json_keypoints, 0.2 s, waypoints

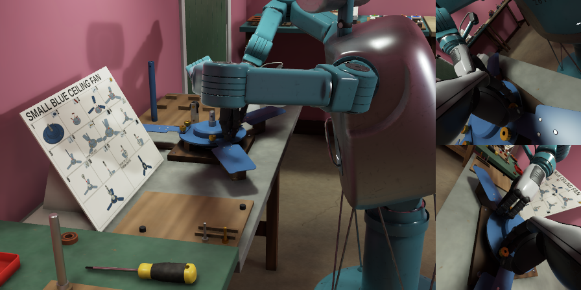R 464 -65 75, 0 -1 -100, 54 84 -1, 15, tips 8 32 123, 24 63 125, 5 60 123. L 468 55 75, 0 0 -100, 26 97 0, 13, tips 25 -32 123, 24 -62 125, 5 -58 123. Base. Camera 146 1512 616, 22 -91 -36, -97 -23 -2
{"right": {"points": [464.4, -64.6, 194.9, 454.6, -79.9, 75.0, 473.4, -50.9, 74.8], "thumb": [8.3, 31.9, 122.8], "index": [23.7, 62.6, 125.2], "middle": [5.3, 60.4, 122.8]}, "left": {"points": [468.0, 55.0, 194.8, 472.4, 71.0, 74.9, 464.0, 39.4, 74.8], "thumb": [25.2, -32.3, 123.4], "index": [23.9, -62.0, 124.9], "middle": [5.0, -57.9, 123.4]}, "base": [0.0, 0.0, 0.000]}

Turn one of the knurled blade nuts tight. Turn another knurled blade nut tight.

{"right": {"points": [465.0, -63.7, 195.2, 459.9, -80.4, 75.3, 469.5, -48.0, 75.1], "thumb": [8.2, 31.9, 122.8], "index": [23.0, 62.2, 125.1], "middle": [5.4, 60.8, 122.9]}, "left": {"points": [467.8, 55.5, 195.1, 467.4, 71.2, 75.2, 468.3, 40.7, 75.1], "thumb": [25.1, -32.7, 122.9], "index": [24.4, -62.1, 124.9], "middle": [5.0, -55.5, 122.0]}}
